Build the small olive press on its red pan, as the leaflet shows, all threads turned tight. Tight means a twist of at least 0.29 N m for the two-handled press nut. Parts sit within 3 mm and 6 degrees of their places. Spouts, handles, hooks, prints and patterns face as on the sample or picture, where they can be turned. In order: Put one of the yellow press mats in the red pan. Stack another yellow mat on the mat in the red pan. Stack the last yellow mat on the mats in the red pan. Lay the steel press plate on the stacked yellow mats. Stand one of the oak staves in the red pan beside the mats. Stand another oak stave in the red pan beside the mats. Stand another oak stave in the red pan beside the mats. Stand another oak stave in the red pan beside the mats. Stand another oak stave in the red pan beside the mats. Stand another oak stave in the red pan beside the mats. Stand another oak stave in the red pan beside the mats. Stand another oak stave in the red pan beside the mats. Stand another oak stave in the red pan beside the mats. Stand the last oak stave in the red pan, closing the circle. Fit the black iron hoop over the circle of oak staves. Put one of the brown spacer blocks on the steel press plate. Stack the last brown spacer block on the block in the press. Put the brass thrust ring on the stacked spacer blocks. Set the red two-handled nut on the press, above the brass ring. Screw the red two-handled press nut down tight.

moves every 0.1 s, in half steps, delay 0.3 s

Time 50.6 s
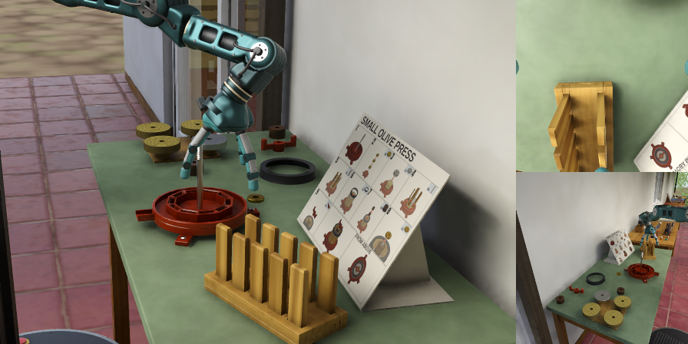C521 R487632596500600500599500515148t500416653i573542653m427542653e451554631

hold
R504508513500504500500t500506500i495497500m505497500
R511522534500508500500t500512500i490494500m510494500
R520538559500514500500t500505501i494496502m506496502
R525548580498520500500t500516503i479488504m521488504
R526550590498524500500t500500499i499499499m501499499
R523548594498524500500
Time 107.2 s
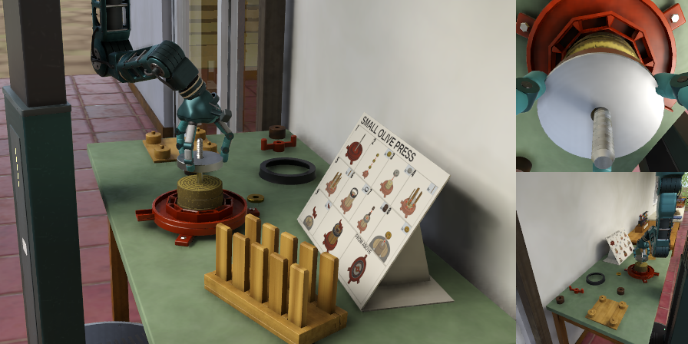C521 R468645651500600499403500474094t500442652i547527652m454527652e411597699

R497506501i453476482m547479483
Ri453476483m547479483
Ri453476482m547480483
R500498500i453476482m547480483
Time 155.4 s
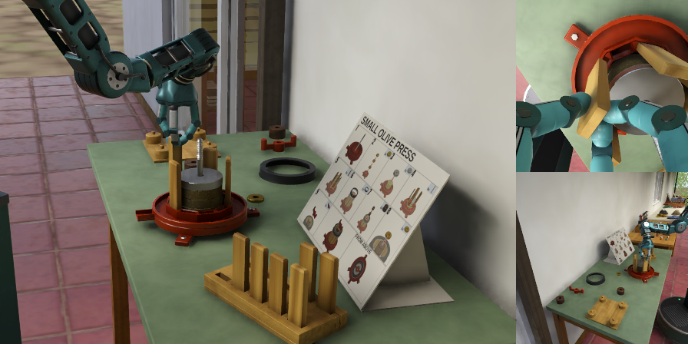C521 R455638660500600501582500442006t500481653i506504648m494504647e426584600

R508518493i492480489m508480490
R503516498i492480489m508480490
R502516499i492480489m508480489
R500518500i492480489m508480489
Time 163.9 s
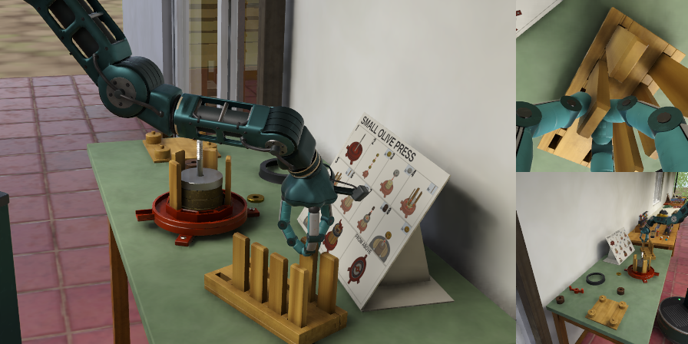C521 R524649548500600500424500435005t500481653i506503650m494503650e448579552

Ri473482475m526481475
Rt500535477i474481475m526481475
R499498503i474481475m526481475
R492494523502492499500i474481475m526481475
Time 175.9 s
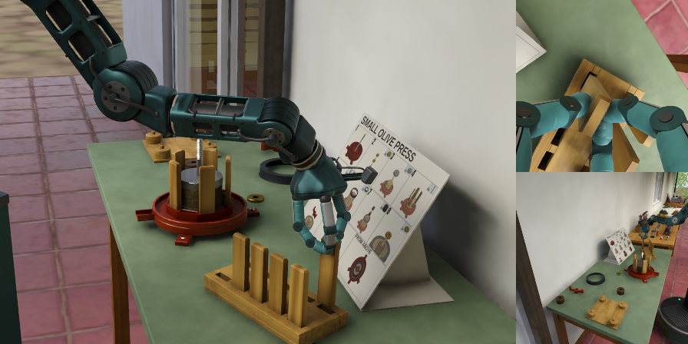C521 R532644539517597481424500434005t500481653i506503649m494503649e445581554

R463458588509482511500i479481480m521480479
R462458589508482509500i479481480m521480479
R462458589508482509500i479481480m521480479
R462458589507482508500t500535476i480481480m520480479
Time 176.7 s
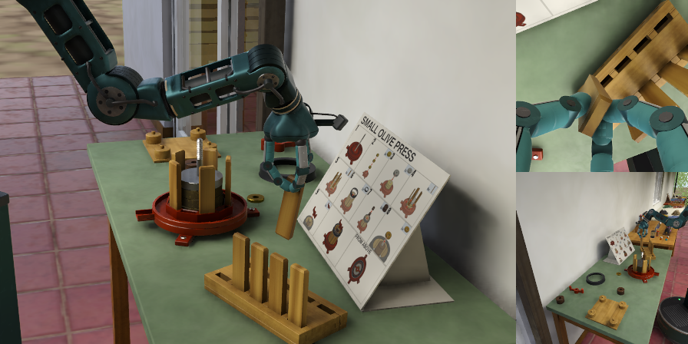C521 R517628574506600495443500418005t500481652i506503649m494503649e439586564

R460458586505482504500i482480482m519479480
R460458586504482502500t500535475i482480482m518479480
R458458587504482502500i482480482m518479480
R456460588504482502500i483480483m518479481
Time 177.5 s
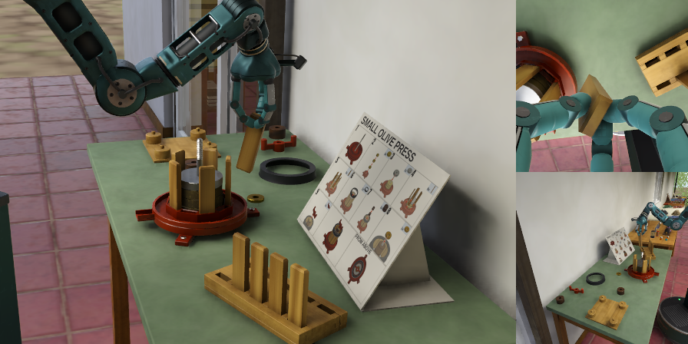C521 R500610610502600501466501406005t500481652i506504649m494503649e438585578

R451480591504480500500t500536475i485479484m516478482
R448488590507480500500i485479484m516478482
R448496590507480500500i485479484m515478482
R446510587505480497500i486479485m515478483
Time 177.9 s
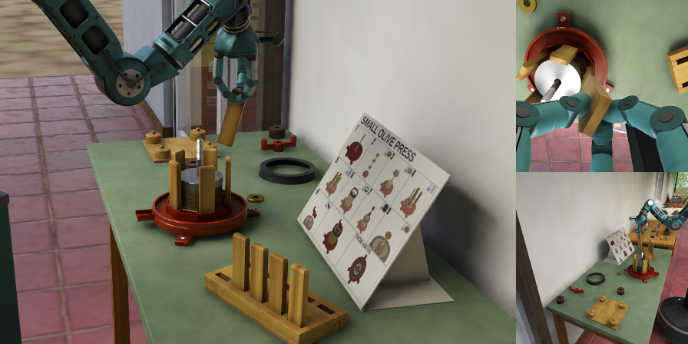C521 R490603630501600503479503402005t500481652i506504649m494503649e438583588

R444526583506478494500t500536474i486479485m515478483
R444546572508478493500i487479485m514477483
R449564560507480492500i487479486m514477483
R458580543504480486500i487479486m514477484
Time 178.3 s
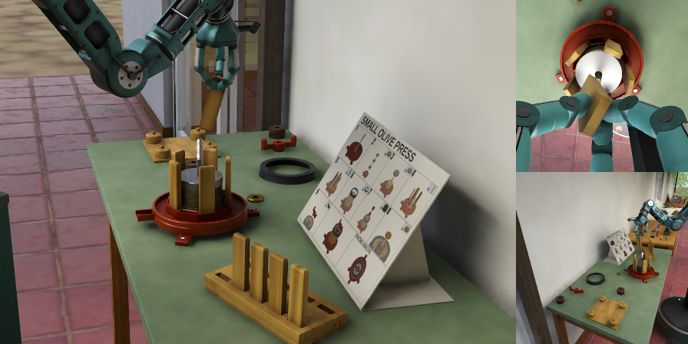C521 R477601653501600507496507400005t500481652i506504649m494503649e434582596

R467592526502480483500i488479486m514477484
R477598511500480479500i488478486m513477484
R485596497495480475500i488478486m513477484
R492576491492482479500t500536473i488478486m513477484
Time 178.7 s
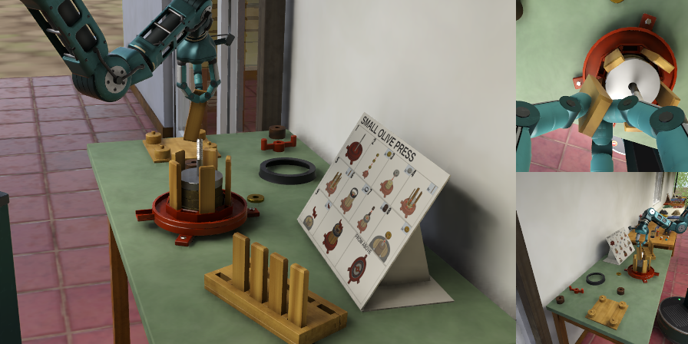C521 R467615666507599511513510401005t500481652i506504649m494503649e425586597

R497548490495488487500i488478486m513477484
R500524493496494493500i488478486m513477484
R500508496498498497500i488478486m513478484
Ri488478486m513478484
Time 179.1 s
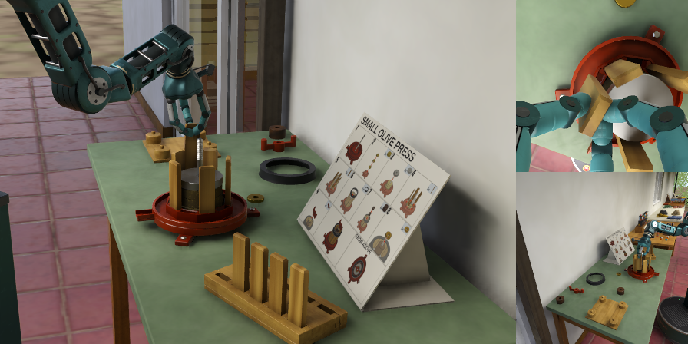C521 R463635667521597509528503404005t500481652i506504649m494503649e417590592

Ri488478486m513478484
Ri488478486m513478484
R502504496499500498500i488478486m513478484
R506514490496498498500i488478486m513478484
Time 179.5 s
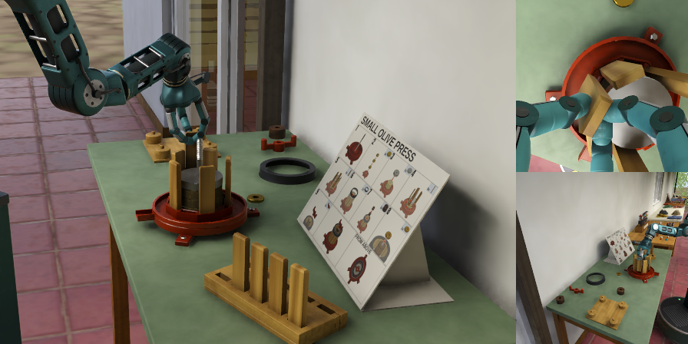C521 R463638666525597508531500405005t500482651i506504649m494503649e416591591

R505518488495498496500t500537473i489478486m513478484
R500518493i489478486m513478484
R499518498i489478487m513478485
R500516500i489478487m513478485
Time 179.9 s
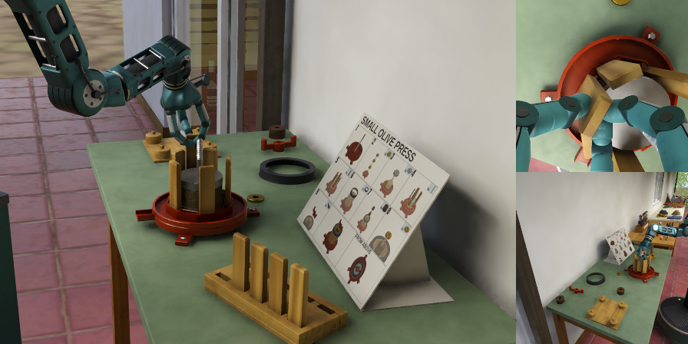C521 R464640664526596507532498405005t500482651i506504649m494503649e416591591

R500518500i489478487m513478485
R500526500i489478487m513478485
R500522500i489478487m513478485
R500510500i489478487m513478485
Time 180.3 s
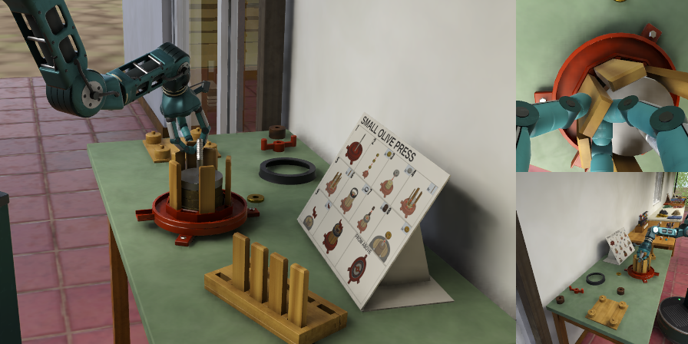C521 R464643664527596506532497405005t500482651i506504649m494503649e415591590

Ri489478487m513478485
Ri489478487m513478485
Ri489478487m513478485
Rt500521489i492491494m509490493
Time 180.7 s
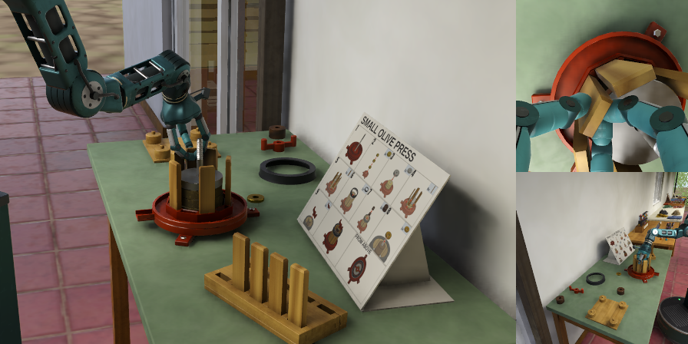C521 R464647664527596506532497405005t500482651i506504649m494503649e415591590

Rt500500499i499500500m501500500
Rt500499500i501500500m499500500
Rt500499500i501501500m499501500
Rt500500499i502501500m498501500
Rt500499500i502501500m498501500
Rt500493499i512507501m488507501
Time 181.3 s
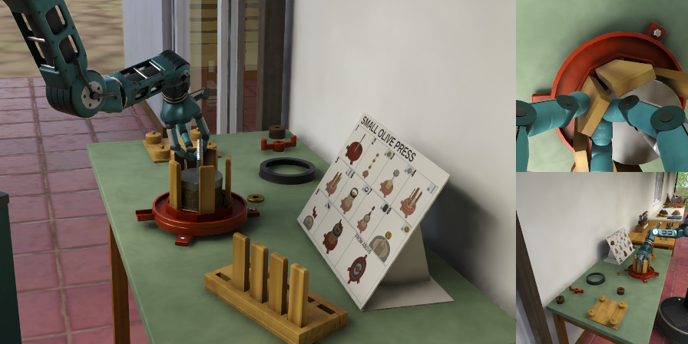C521 R464647664527596506532497405009t500479652i507504649m493504649e415591590

Rt500492500i515509502m485509502
Rt500494500i512507502m488507502
Rt500500501i506503502m494504502
R500486500t500503500
R500458500t500503500
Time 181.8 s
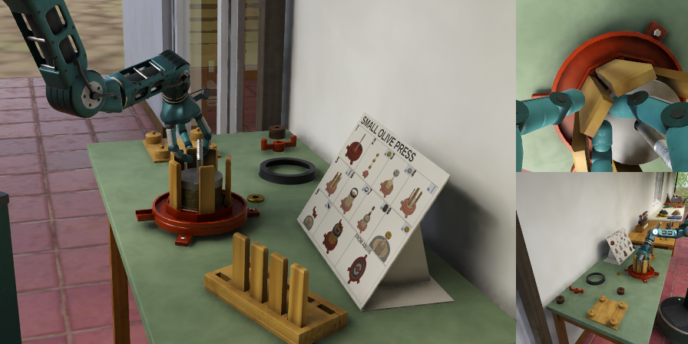C521 R464647664527596506532497405027t500472652i516509650m484509650e415591590

R505434493499500505500t500502500
R511418480494502513500
R519418457491502517500
R528430433494502513500
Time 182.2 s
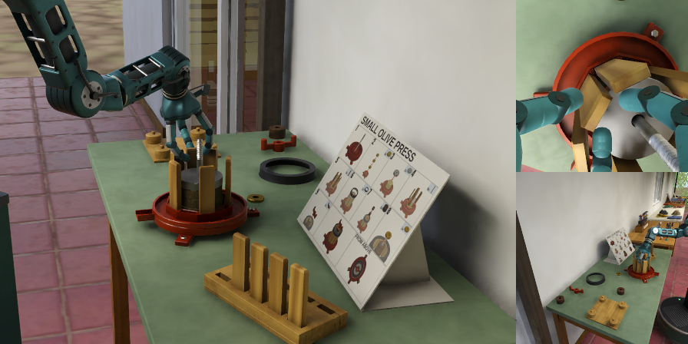C521 R464643664527596506532497405036t500473652i522513652m477513652e415591590

R532450416494502510500
R533470405494504510500
R534488399495504507500
R534506399494504506500
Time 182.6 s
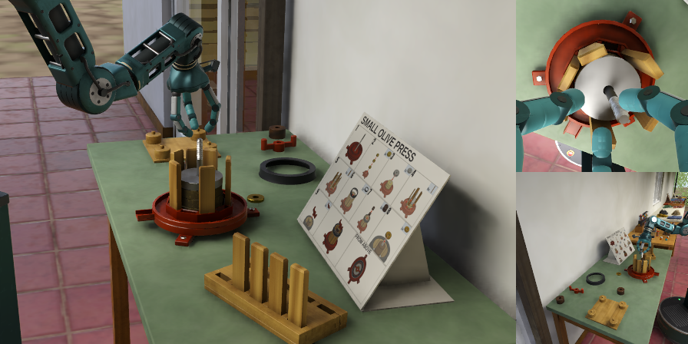C521 R468626655518598502531497405036t500474652i522513652m477513652e420590591

R532518400494504506500
R531524401496504505500
R531526401495506503500
R531524401494506501500
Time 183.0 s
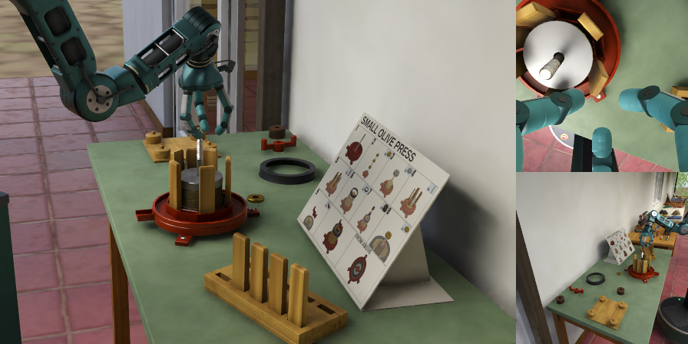C521 R475623633512599499529496404035t500474652i522513652m477513652e423591583

R531522401494504501500
R530522400495504499500
R530522400494504497500
R528522401492504498500
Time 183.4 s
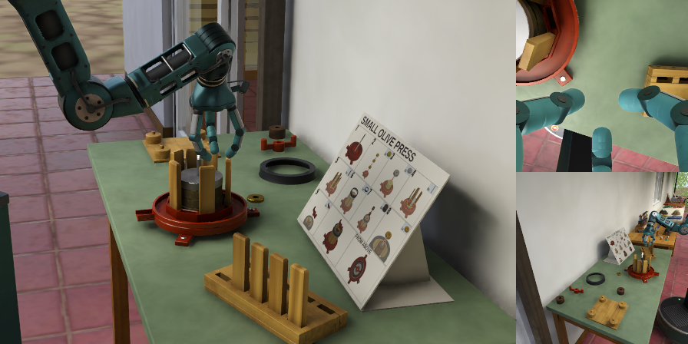C521 R482628611509599496525493404035t500474652i522513652m477513652e423592575

R529522402491504496500
R528524401490506494500
R527524403490506494500
R526526406489504493500
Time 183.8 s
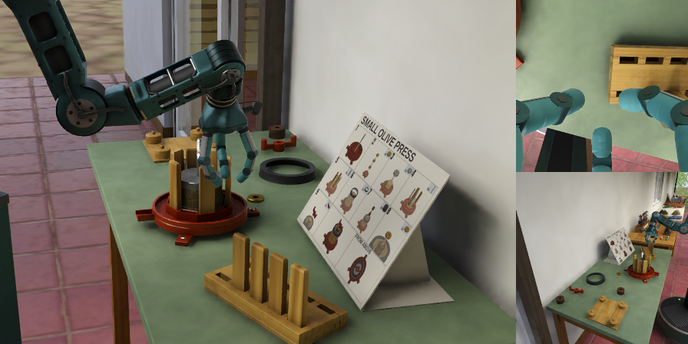C521 R488633589510599492522489403035t500474652i522513652m477513652e423593569

R523526420491504492500
R515520443493502495500
R510510466495502496500
R505504488
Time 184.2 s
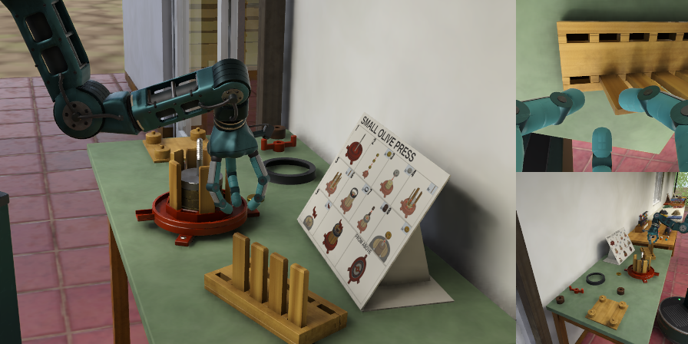C521 R494639567514598484518482403035t500474652i522513652m477513652e425592563

hold
hold
hold
R500520500498496501500
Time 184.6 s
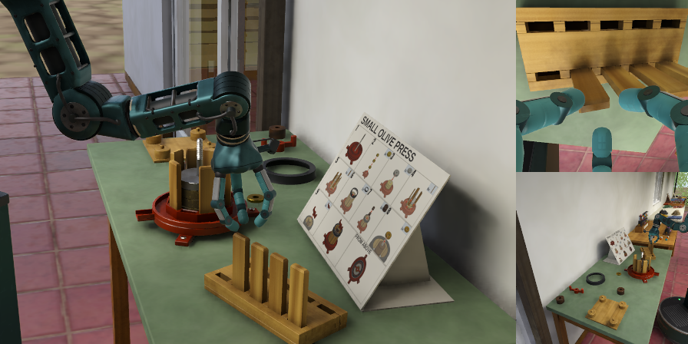C521 R497641559517597481516478404035t500474652i522513652m477513652e425592561

R499540498498494501500
R499546498500496500500
R500542500
R500526500
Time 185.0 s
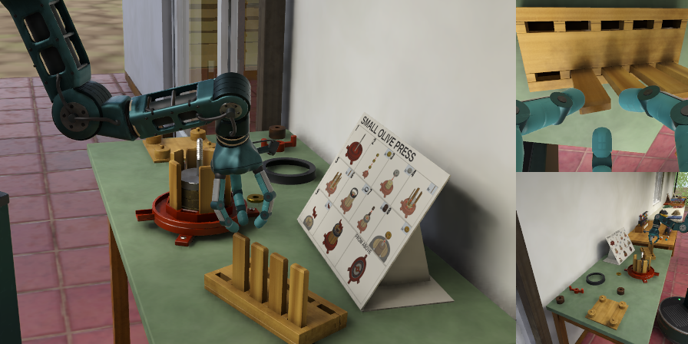C521 R497643559517597480517478404035t500474652i522513652m477513652e425592561

hold
hold
hold
Rt500504500i496498500m504498500
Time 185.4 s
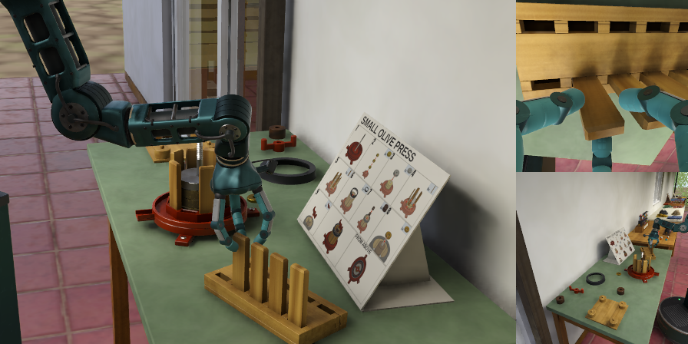C521 R497652559517597481519478404035t500474652i522513652m477513652e425592561

hold
Rt500504500
Rt500504500i496498500m504498500
Rt500504500i496498500m504498500
Rt500504500i496498500m504498500
